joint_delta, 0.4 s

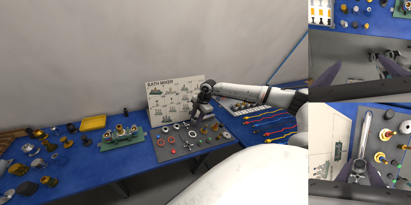R joints 49 81 -65 95 -97 75 -63, 394 -496 49, 0 0 -100, -97 23 0, 47. L joints 110 81 -81 122 -71 112 -134, 319 359 312, 0 0 -100, 0 -100 0, 128. Torso joints 378. Base. Head -30 40. Camera 144 -43 577, 66 -38 -64, -50 -87 0

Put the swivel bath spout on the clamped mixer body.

R559457541574486618672490 L500500500500500500499500 B500500500 E501500
